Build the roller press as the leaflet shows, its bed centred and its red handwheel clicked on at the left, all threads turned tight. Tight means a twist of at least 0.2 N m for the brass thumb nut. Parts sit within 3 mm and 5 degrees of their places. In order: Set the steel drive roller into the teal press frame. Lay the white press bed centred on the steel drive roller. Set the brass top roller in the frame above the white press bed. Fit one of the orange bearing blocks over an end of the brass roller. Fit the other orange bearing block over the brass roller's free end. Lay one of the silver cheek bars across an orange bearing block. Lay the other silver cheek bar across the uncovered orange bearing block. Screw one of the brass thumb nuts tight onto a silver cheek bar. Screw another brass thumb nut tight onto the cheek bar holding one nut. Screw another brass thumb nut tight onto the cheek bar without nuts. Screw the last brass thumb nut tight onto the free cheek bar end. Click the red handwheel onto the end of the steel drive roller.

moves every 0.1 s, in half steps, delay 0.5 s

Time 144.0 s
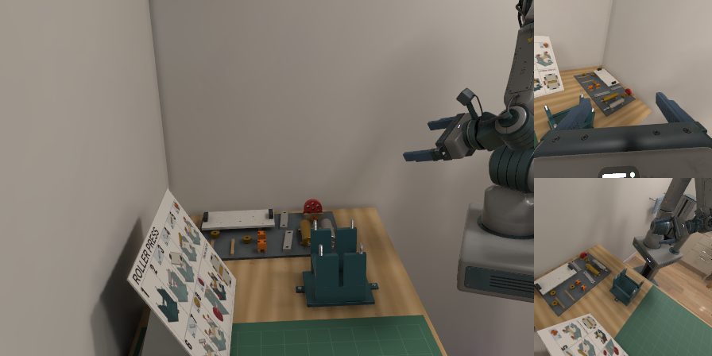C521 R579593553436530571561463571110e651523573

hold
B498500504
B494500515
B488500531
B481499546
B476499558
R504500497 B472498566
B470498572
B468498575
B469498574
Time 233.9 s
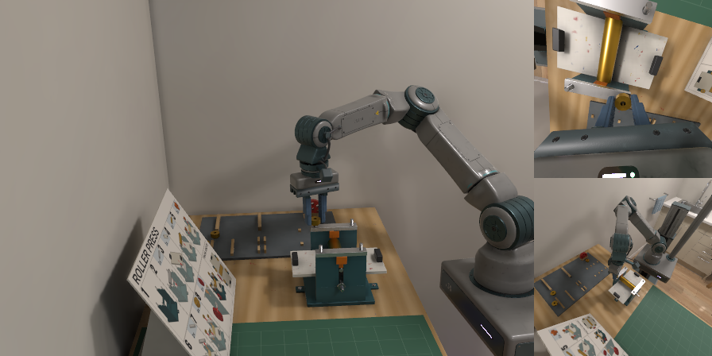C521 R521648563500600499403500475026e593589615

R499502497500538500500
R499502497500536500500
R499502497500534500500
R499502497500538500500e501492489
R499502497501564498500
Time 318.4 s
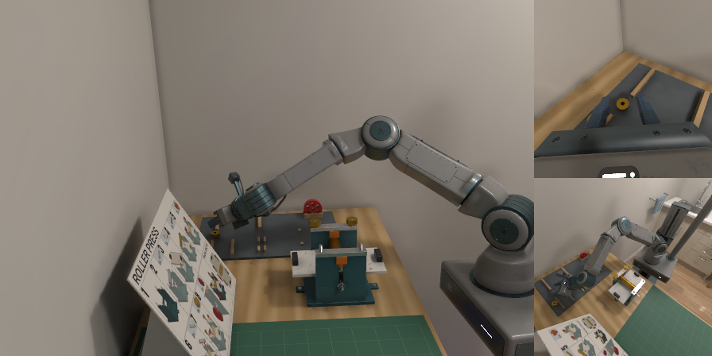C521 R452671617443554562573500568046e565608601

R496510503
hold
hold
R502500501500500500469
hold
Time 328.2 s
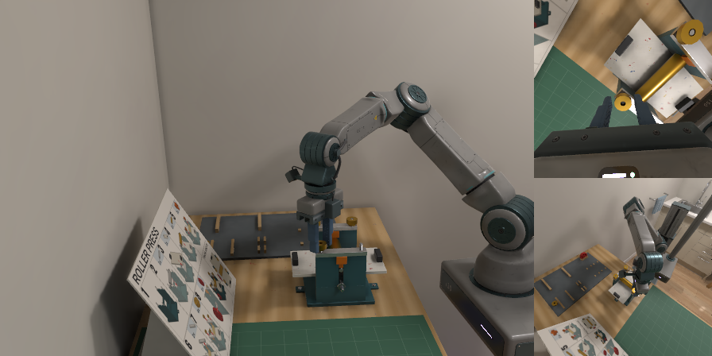C521 R522648530500600500567500574037e581583596

hold
R500500500500544500500e508488490
R500500500500586500500
R500500500500606500500
R501502498500606500500e524464465
R501502498501606498500
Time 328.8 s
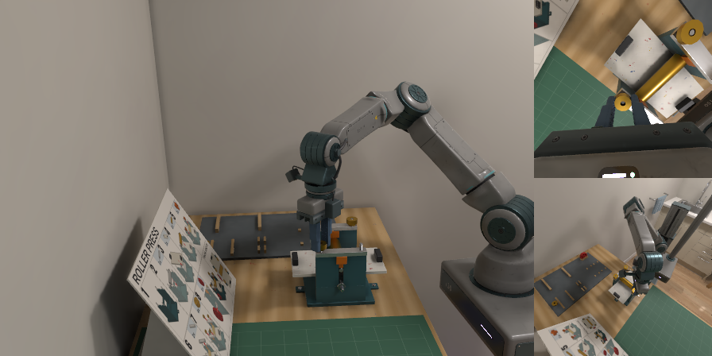C521 R522648530499600500567500574026e581583596

R501502498501606498500
R501502498500608500500e523470462
R501502498500600500500
R501502498498562499500
R501502498498524499510
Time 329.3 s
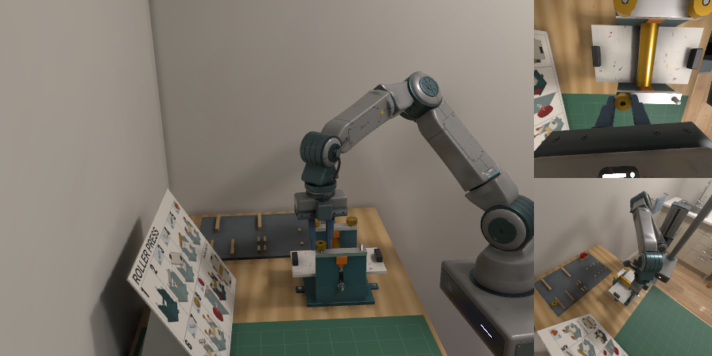C521 R522648530499600500600501504026e586576590

R501502498500504500509
hold
hold
R501500503498492499500
R500500500500452500500
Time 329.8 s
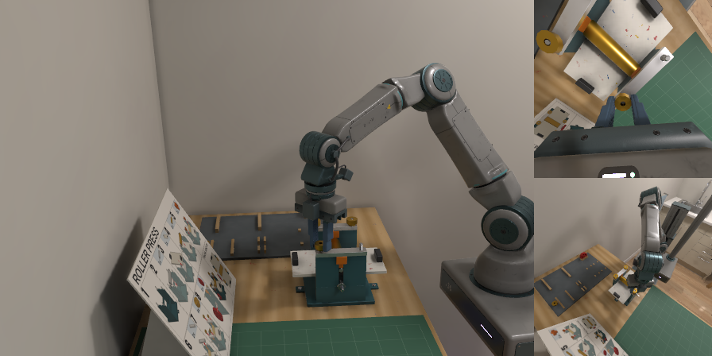C521 R521648530499600500574501433026e592569581

R500500500500410500500e479526534
R500500500500390500500
R499498502500388500500
R500498500500386500500e472538539
R500500500500386500500
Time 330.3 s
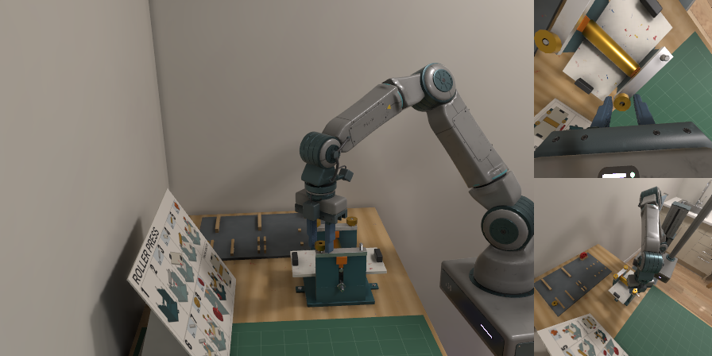C521 R522649530499600500578500437035e592569581

R499500502500386500500e470544538
R500500500500386500500
R499500502500386500500
R499500502499386502500e471546528
R500500500499386502500
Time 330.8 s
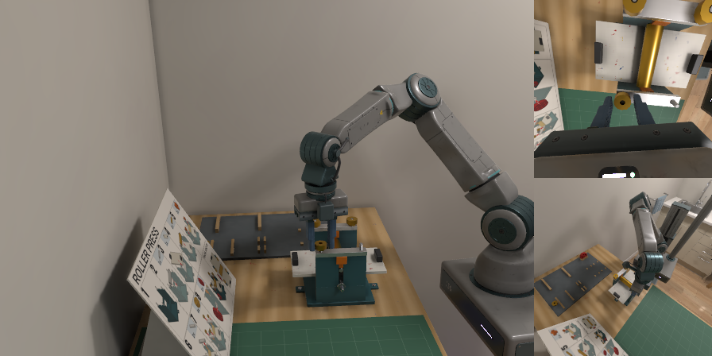C521 R522648530500600500595500532035e586577591

R500500500500388500500e471548520
R501500498502386501500
R500500500500386500500e474546513
R500500500500386500500
R499500502500386500500e475546509
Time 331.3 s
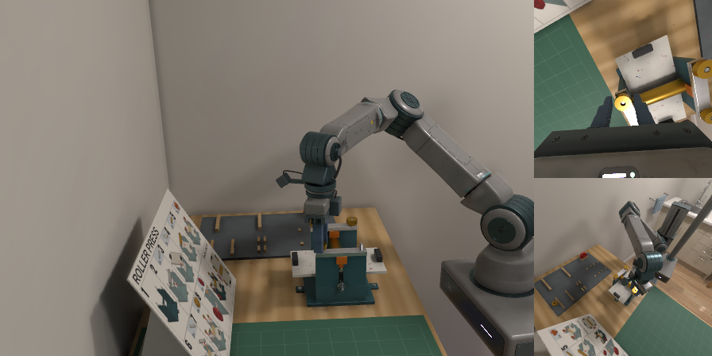C521 R522648530500600499509501600035e576591601

R500500500500386500500
R500500500500386500500e489520503
R501500498500386500500e497506501
R503500499500386500500e503496499
R500500500500386500500
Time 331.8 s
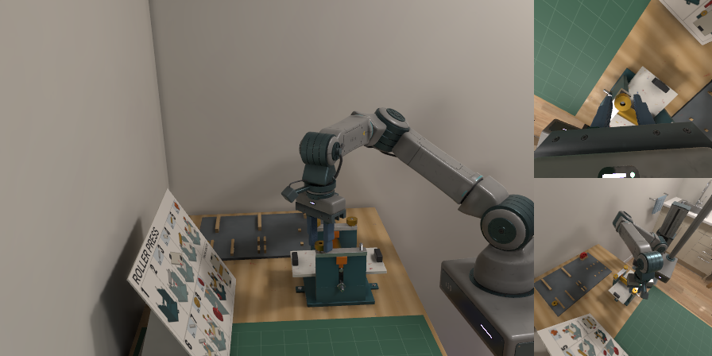C521 R522648530500600500425500566035e571601604

R500500500500388500500e500500500
R500500500500386500500e503492499
R500500500502386501500e502498501
R500500500500386500500e500502500
R500500500500386500500e497506501
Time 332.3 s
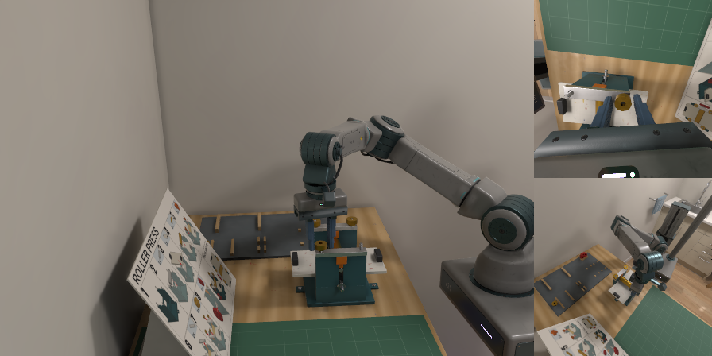C521 R522649530500600500405500468035e568606605

R500498500500386500500e502496501
R500500500500386500500
R500500500500386500500
R499502502500394500500
R499500502502432501500
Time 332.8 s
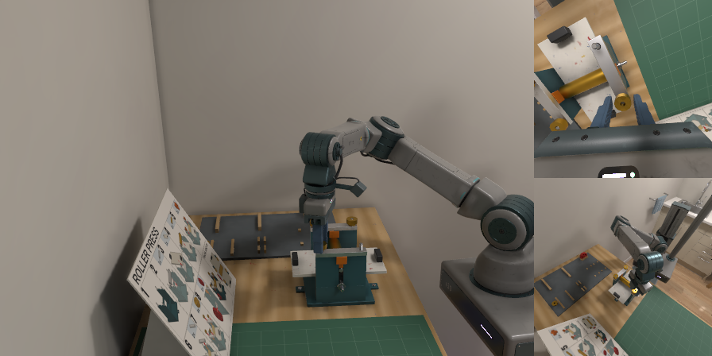C521 R522649530500600500480500402035e568606605

hold
R501500498500496500500
hold
R500500500500500500480
hold
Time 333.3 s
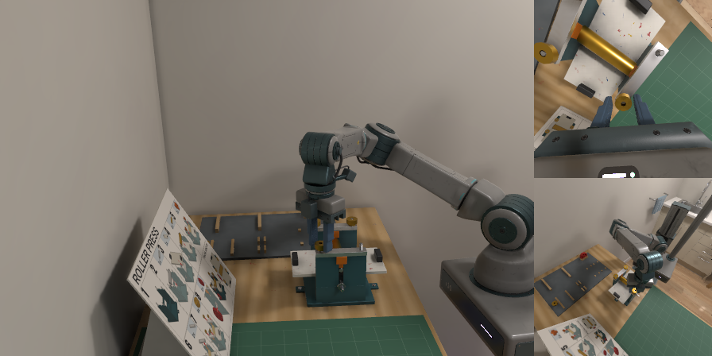C521 R522649530500600500571500430035e566611605

hold
hold
hold
hold
R500500500500548500500
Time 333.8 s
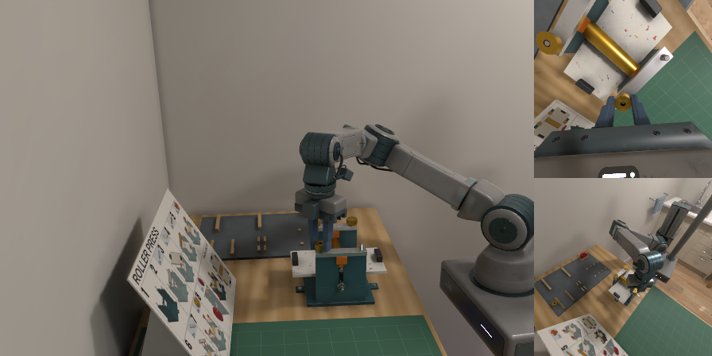C521 R522649530500600500574500433026e565612605

R500500500500594500500
R500500500500612500500
R500500500500614500500
R500500500500614500500e522460494
R500500500500614500500
R500500500500614500500
R500500500500614500500
R500500500500614500500
